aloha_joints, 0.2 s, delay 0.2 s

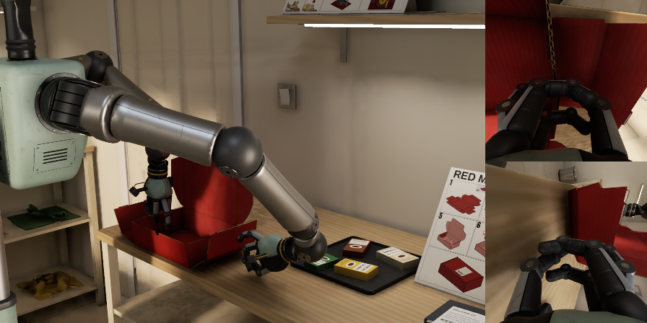R joints 69 63 -115 76 -15 63 33, 471 -287 45, -2 92 -39, 0 39 92, 36, tips 0 -3 141, 23 -23 112, 0 51 147, -23 -23 110. L joints 97 18 -124 103 -67 -1 83, 471 133 47, 0 16 -99, 1 99 16, 32, tips 0 -1 135, 23 20 92, 0 -51 146, -23 24 92. Torso joints 846. Base. Camera -553 -1476 685, 63 74 -24, 75 -66 -3
[1.692, 0.309, -2.157, 1.790, -1.169, -0.024, 1.440, 0.25, 0.000, -0.001, 0.135, 0.023, 0.020, 0.092, 0.000, -0.051, 0.146, -0.023, 0.024, 0.092, 1.205, 1.102, -2.010, 1.332, -0.261, 1.108, 0.580, 0.29, 0.000, -0.003, 0.141, 0.023, -0.023, 0.112, 0.000, 0.051, 0.147, -0.023, -0.023, 0.110, 0.846, 0.000, 0.000, 0.000]

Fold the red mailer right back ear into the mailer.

[1.690, 0.307, -2.158, 1.786, -1.170, -0.022, 1.439, 0.25, 0.000, -0.001, 0.135, 0.023, 0.020, 0.092, 0.000, -0.050, 0.146, -0.023, 0.024, 0.092, 1.205, 1.099, -2.009, 1.330, -0.262, 1.107, 0.581, 0.26, 0.000, 0.000, 0.138, 0.023, -0.023, 0.102, 0.000, 0.051, 0.147, -0.023, -0.022, 0.100, 0.846, 0.000, 0.000, 0.000]
